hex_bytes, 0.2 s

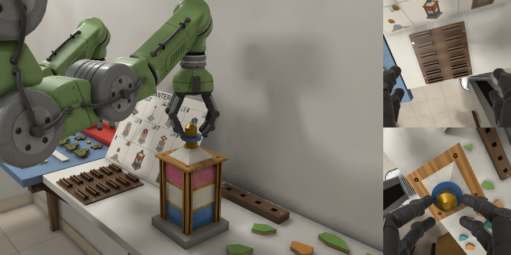R 5 287 882, 0 100 -1, 98 0 18, 38, tips 18 -27 147, 18 27 147, -18 26 147, -18 -26 147. L -276 338 1139, 0 100 0, 46 0 -89, 126, tips 18 74 147, 18 -74 147, -18 -74 147, -18 74 147. Base. Camera 561, 0 30 95, 100 -1 0

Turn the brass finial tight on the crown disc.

81084A7FE8158063ABB1D800800800800800800800800800800800800800800800800800800000800800800800800800800800800800800800800800800
